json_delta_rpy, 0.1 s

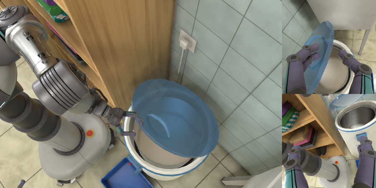R 304 -83 895, -23 91 -35, 91 8 -40, 83, tips 0 -50 96, 8 49 97, -8 49 97. L 350 250 873, 81 34 -49, 19 -92 -33, 28, tips 0 20 96, 8 -20 97, -8 -19 97. Camera 521 172 1643, -30 20 -93, 67 74 -6

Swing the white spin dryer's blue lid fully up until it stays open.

{"left": {"position": {"x": 0.5, "y": -7.4, "z": -16.4}, "rotation": {"roll": 2.5, "pitch": -2.0, "yaw": 2.3}}}
